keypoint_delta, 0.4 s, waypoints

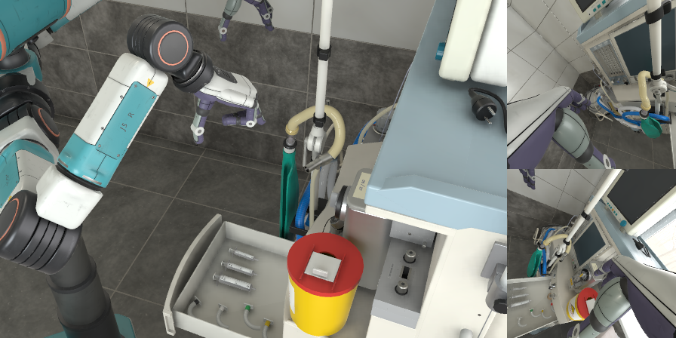R -40 582 743, 0 100 0, 92 0 39, 65, tips 15 -10 122, 16 103 119, 6 37 87, -9 31 80, -19 33 72. L -17 618 1145, 0 100 0, -92 0 -39, 93, tips 15 10 122, 21 -103 119, 4 -105 123, -13 -106 119, -28 -101 98. Camera 1225, 0 67 74, 100 0 0

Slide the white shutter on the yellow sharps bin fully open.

R545565504568511483535477543t500500500i500500500m500500500r500500498l501500499 L500500500
